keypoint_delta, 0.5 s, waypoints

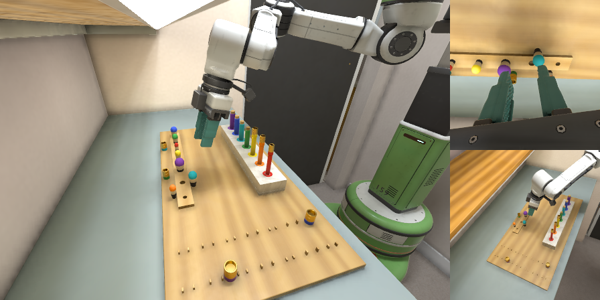R -53 237 459, -26 96 -8, 47 6 -88, 33. Camera 1293, 1 51 86, 100 -1 0

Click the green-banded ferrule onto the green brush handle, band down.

R413567500468486493449481485
